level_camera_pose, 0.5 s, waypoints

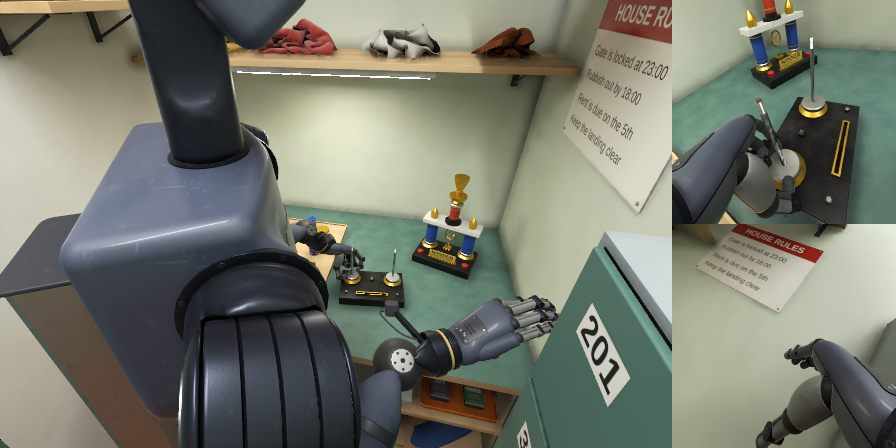R 293 464 379, 81 54 22, 52 -84 14, 96, tips 15 -12 123, 21 106 124, 4 106 125, -13 107 122, -28 104 102. L 45 756 836, 27 90 -34, -79 1 -61, 22, tips 17 -21 107, 17 -71 108, 7 -45 65, -10 -42 58, -22 -41 53. Base. Camera 1602, -1 55 83, 100 1 0
R573616345581554522552416514096t500500500i500500500m500500500r500500500l500500500 L511689459527590466421501439022t500500500i500500500m500500500r500500500l500500500 B500500500

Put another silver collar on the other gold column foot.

L511689459527590466421501439029t499505501i499495500
